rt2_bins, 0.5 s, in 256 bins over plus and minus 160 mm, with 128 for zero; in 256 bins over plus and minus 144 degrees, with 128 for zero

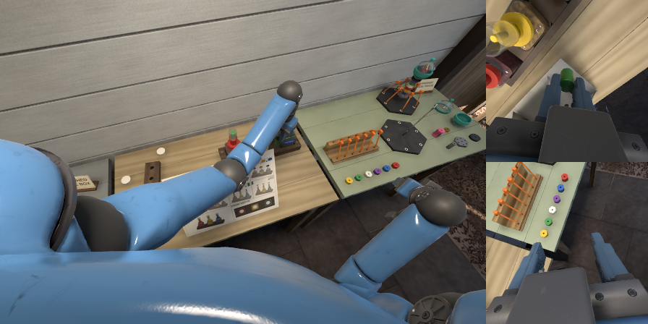R 447 -428 316, 58 -34 -74, -52 -86 -1, 68. L 611 -7 243, 0 0 -100, -43 -90 0, 20. Base. Camera 96 16 887, 49 12 -86, 24 -97 0

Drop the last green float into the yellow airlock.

0 128 128 128 128 128 128 70 181 181 157 128 128 135 214 128 128 128
